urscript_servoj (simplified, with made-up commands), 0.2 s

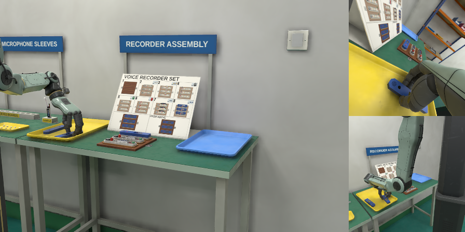R joints 14 5 84 -35 -101 106, 429 -212 22, 0 0 -100, -55 -83 0, 28, tips 20 32 149, 31 79 150, 8 79 150, -13 49 72. Torso joints 781. Base. Camera -1120 -633 399, 98 -3 -19, -3 -100 1
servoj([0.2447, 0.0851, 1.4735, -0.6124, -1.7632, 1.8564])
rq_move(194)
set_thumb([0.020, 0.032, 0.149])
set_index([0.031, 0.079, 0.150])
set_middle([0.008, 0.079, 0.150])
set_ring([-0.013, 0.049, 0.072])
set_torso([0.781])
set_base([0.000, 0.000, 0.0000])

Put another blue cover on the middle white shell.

servoj([0.2464, 0.0830, 1.4836, -0.6138, -1.7699, 1.8493])
rq_move(227)
set_thumb([0.021, 0.044, 0.146])
set_index([0.030, 0.075, 0.149])
set_middle([0.008, 0.073, 0.149])
set_ring([-0.013, 0.050, 0.070])
set_base([0.000, 0.000, 0.0001])
